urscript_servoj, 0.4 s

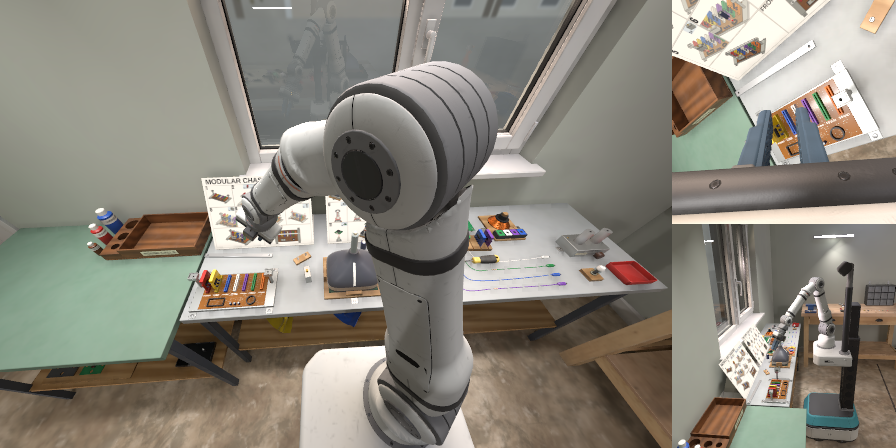R joints -42 14 121 -1 14 73, 459 359 266, 39 35 -85, -40 -77 -50, 21. Torso joints 479. Base. Camera 4 145 771, 69 -4 -72, -5 -100 0
servoj([-0.7333, 0.2360, 2.1136, -0.0091, 0.2413, 1.2664])
rq_move(207)
set_torso([0.479])
set_base([0.000, 0.000, 0.0000])

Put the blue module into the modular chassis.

servoj([-0.5478, 0.0436, 2.1956, -0.0126, 0.3842, 1.4237])
